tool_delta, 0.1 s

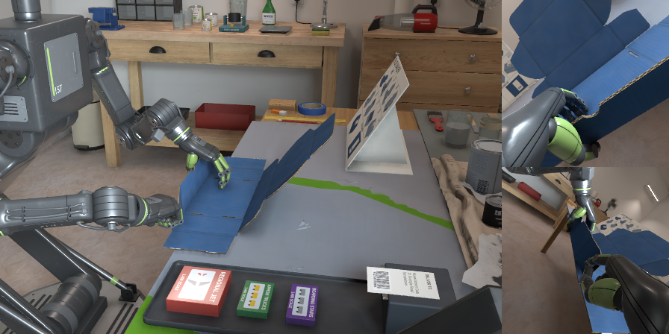R -190 592 1046, 19 93 32, 47 -37 80, 0, tips 33 78 95, 29 110 122, 5 41 64, -10 37 59, -22 38 55. L -115 590 1305, 8 100 -2, -98 9 18, 54, tips 16 -16 124, 21 -85 125, 3 -86 125, -12 -78 121, -28 -79 109. Base. Camera 1324, 0 38 92, 100 0 0

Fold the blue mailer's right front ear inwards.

R474518508500500500500t501500499i499499500m500500500r500500500l500500500 L500504506497500500498t499501500i500504500m500504500r500500500l500500500 B500500500
